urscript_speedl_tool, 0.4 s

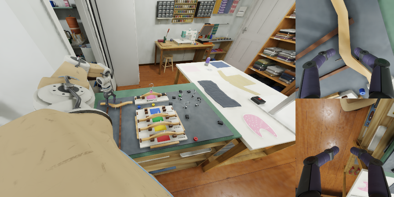R 436 419 -43, 0 100 -1, -39 1 92, 24, tips 0 -21 146, 0 20 147. L -300 596 576, 0 100 -1, 33 0 94, 41, tips 0 29 146, 0 -28 147. Base. Head 50 43. Camera 649, 0 68 73, 100 0 0

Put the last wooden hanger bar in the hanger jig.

speedl(in_tool([-0.001, 0.001, 0.000, 0.00, 0.00, 0.00]), a=5) # right
rq_move(207) # right
set_thumb([0.000, 0.000, 0.000]) # right
set_index([0.000, 0.000, 0.000]) # right
speedl(in_tool([-0.001, 0.000, 0.041, 0.01, 0.01, 0.01]), a=5) # left
rq_move(171) # left
set_thumb([0.000, 0.000, 0.000]) # left
set_index([0.000, 0.000, 0.000]) # left
set_base([0.000, 0.000, 0.000])
set_head([0.00, 0.00])
